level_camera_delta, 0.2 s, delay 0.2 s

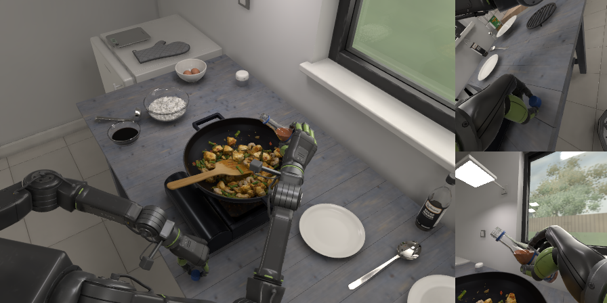R 166 686 780, -7 40 91, 56 -74 37, 38, tips 15 16 124, 20 69 125, 4 68 126, -13 68 122, -27 63 109. L -101 959 504, 0 100 -1, -98 0 20, 9, tips 15 -31 124, 15 -65 125, 7 -45 62, -10 -43 56, -22 -41 51. Camera 984, -1 69 72, 100 1 0

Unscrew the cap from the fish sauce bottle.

R500499505501501497485t502541487i499478492m501485494r500494498l500500500 L500505500501500500491t504465483i507535483m500501501r500500500l500500500
